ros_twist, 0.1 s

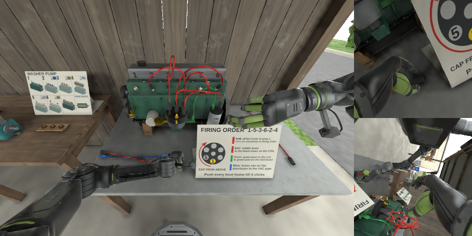R 386 -192 447, 64 59 -50, -67 74 2, 68, tips 15 5 125, 24 88 125, 6 89 125, -10 40 66, -21 39 60. L 438 -24 31, 2 -21 -98, -100 7 -3, 32, tips 15 -23 124, 24 -70 125, 6 -70 125, -10 -41 66, -22 -39 59. Base. Head 0 41. Camera 106 -2 678, 75 0 -66, 0 -100 0

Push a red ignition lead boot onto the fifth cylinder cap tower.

right_twist: {linear: {x: 0.000, y: 0.000, z: 0.000}, angular: {x: 0.00, y: 0.00, z: 0.00}}
right_gripper: {position: 0.069}
right_thumb: {thumb_x: 0.000, thumb_y: 0.000, thumb_z: 0.000}
right_index: {index_x: 0.000, index_y: 0.000, index_z: 0.000}
right_middle: {middle_x: 0.000, middle_y: 0.000, middle_z: 0.000}
right_ring: {ring_x: 0.000, ring_y: 0.000, ring_z: 0.000}
right_little: {little_x: 0.000, little_y: 0.000, little_z: 0.000}
left_twist: {linear: {x: 0.003, y: -0.016, z: -0.039}, angular: {x: 0.01, y: 0.01, z: 0.04}}
left_gripper: {position: 0.032}
left_thumb: {thumb_x: 0.000, thumb_y: 0.000, thumb_z: 0.000}
left_index: {index_x: 0.000, index_y: 0.000, index_z: 0.000}
left_middle: {middle_x: 0.000, middle_y: 0.000, middle_z: 0.000}
left_ring: {ring_x: 0.000, ring_y: 0.000, ring_z: 0.000}
left_little: {little_x: 0.000, little_y: 0.000, little_z: 0.000}
cmd_vel: {linear: {x: 0.000, y: 0.000}, angular: {z: 0.00}}
head: {pan: 0.00, tilt: 0.00}
